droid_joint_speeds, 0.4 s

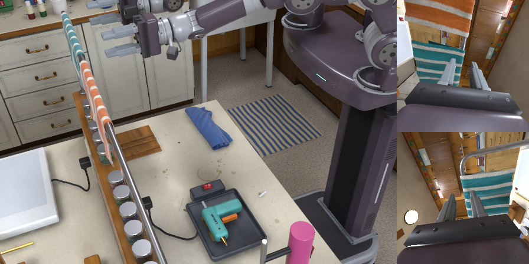R joints 5 38 1 101 -7 -51 -86, 707 -226 1276, 100 1 0, 0 -1 -100, 35. L joints -29 22 62 33 -128 39 44, 705 -38 1274, 100 2 0, 0 -1 100, 35. Torso joints 813. Base. Camera 823 925 1780, -25 -72 -64, -93 36 -4

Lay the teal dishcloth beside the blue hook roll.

[0.02, 0.07, -0.02, -0.11, -0.03, 0.06, 0.03, 0.66, 0.02, 0.11, -0.09, -0.06, 0.00, -0.06, -0.02, 0.66, 0.000, 0.000, 0.000, 0.000]
